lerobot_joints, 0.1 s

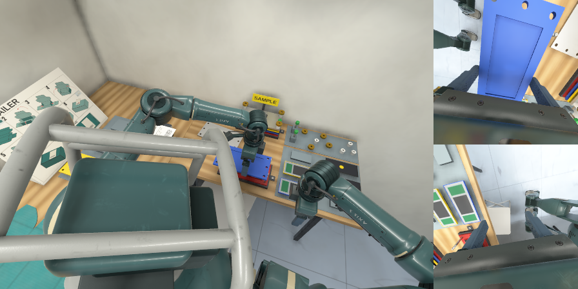R joints 103 65 -97 128 -84 91 -34, 355 -249 998, 1 -2 -100, -99 -12 -1, 80. L joints 105 3 -108 75 -70 78 -16, 479 -42 977, 0 0 -100, 99 10 0, 108. Torso joints 392. Base. Camera -7 -118 1654, 58 25 -77, 42 -91 2
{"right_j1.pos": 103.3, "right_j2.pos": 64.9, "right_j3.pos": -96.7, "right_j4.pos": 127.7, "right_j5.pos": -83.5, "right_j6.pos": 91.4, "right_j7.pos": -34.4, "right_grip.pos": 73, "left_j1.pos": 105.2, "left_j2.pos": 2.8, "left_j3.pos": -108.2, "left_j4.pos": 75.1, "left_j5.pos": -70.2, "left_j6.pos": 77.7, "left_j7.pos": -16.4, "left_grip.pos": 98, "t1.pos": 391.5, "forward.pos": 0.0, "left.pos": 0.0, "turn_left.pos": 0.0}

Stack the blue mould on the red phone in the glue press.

{"right_j1.pos": 103.3, "right_j2.pos": 64.9, "right_j3.pos": -96.7, "right_j4.pos": 127.7, "right_j5.pos": -83.5, "right_j6.pos": 91.4, "right_j7.pos": -34.4, "right_grip.pos": 73, "left_j1.pos": 103.5, "left_j2.pos": -1.6, "left_j3.pos": -108.1, "left_j4.pos": 70.9, "left_j5.pos": -70.6, "left_j6.pos": 77.3, "left_j7.pos": -16.0, "left_grip.pos": 90, "t1.pos": 391.5, "forward.pos": 0.0, "left.pos": -0.2, "turn_left.pos": 0.0}
